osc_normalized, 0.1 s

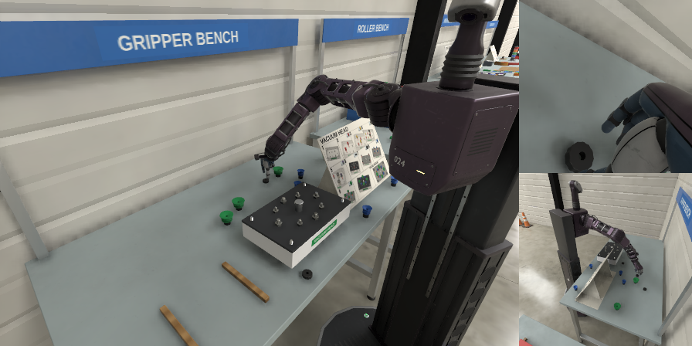R 255 -599 49, 0 0 -100, -6 -100 0, 27, tips 13 12 105, 13 67 105, 5 36 63, -9 34 55, -18 33 50. Base. Camera 645 419 635, -29 -83 -47, -94 35 -3

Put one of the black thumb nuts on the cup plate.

[0.003, 0.001, -0.059, 0.000, 0.000, 0.000, 0.48, 0.000, 0.016, 0.000, 0.000, -0.021, 0.000, 0.000, 0.000, 0.000, 0.000, 0.000, 0.000, 0.000, 0.000, 0.000, 0.000, 0.000, 0.000]
